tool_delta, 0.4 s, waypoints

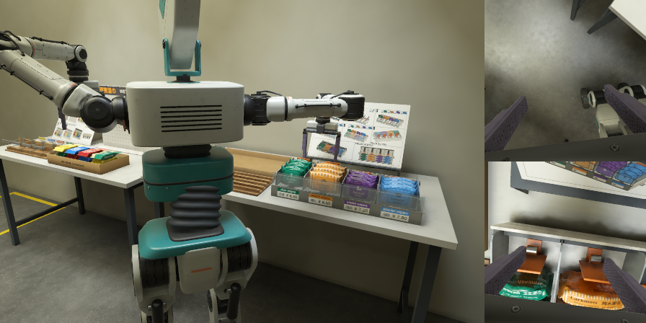R 356 410 1374, 0 100 0, 90 0 -43, 128. L -595 240 1195, 0 100 0, 95 0 32, 128. Base. Camera 531, 0 30 95, 100 -2 0

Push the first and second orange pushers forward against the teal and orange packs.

R479500502501500500501 L500500500 B500500500
